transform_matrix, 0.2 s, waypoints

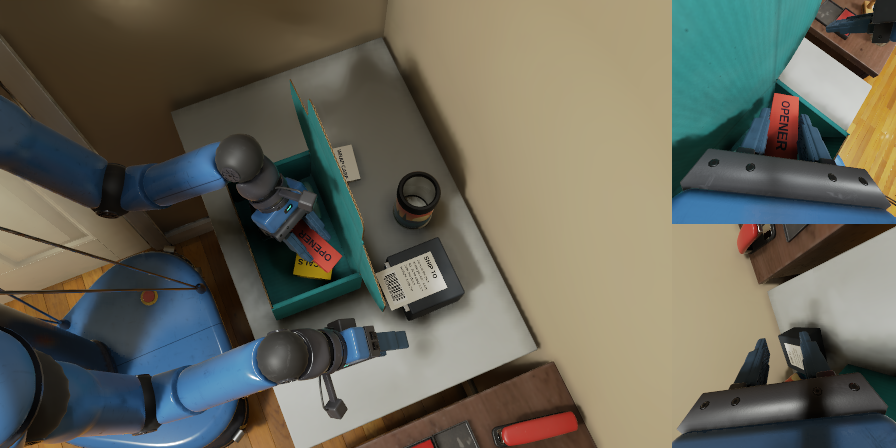R 548 -302 174, 75 -14 -64, -63 12 -77, 44. L 500 -89 167, 30 -57 -77, -88 -47 0, 39. Base. Camera 400 -407 1301, 13 28 -95, 92 -40 0
right matrix: -0.185 -0.630 0.754 0.548 -0.983 0.118 -0.143 -0.302 0.001 -0.768 -0.641 0.174; gripper: 0.044
left matrix: 0.359 -0.884 0.301 0.500 -0.677 -0.468 -0.567 -0.089 0.642 0.000 -0.767 0.167; gripper: 0.039
base: 0.000 0.000 0.000

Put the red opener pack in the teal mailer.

left matrix: 0.358 -0.884 0.301 0.500 -0.677 -0.468 -0.568 -0.089 0.643 0.000 -0.766 0.148; gripper: 0.037
